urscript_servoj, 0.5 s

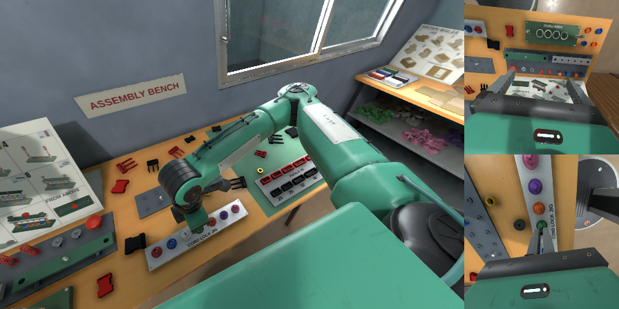R joints 84 22 -97 130 80 -86 12, 350 -25 63, -1 -1 -100, -99 -12 1, 7. L joints 101 82 -74 127 -71 111 -132, 386 402 286, -1 0 -100, 0 100 0, 110. Torso joints 559. Base. Camera 126 -31 570, 61 -29 -74, -42 -91 0
servoj([1.4719, 0.3837, -1.6966, 2.2657, 1.3999, -1.5076, 0.2021]) # right
rq_move(239) # right
servoj([1.7643, 1.4358, -1.2831, 2.2125, -1.2425, 1.9348, -2.3002]) # left
rq_move(0) # left
set_torso([0.559])
set_base([0.000, 0.000, 0.0000])

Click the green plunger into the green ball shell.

servoj([1.4646, 0.3827, -1.7040, 2.2635, 1.3869, -1.5032, 0.2028]) # right
rq_move(255) # right
set_base([0.000, 0.000, -0.0002])
